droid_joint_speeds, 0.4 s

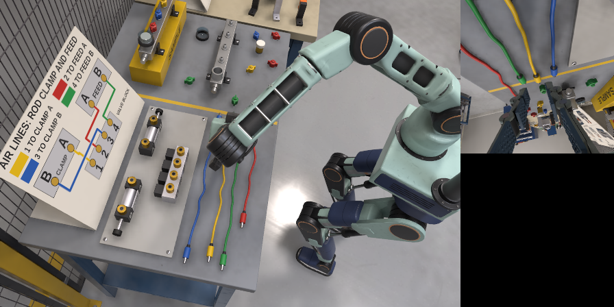R joints -25 55 37 79 115 -94 -36, 511 247 77, 27 -66 -70, 93 38 0, 32. Torso joints 330. Camera 276 804 936, 19 -47 -86, -85 -52 10

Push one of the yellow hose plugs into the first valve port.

[0.01, 0.00, 0.00, 0.03, -0.01, 0.03, 0.00, 0.77, 0.000]
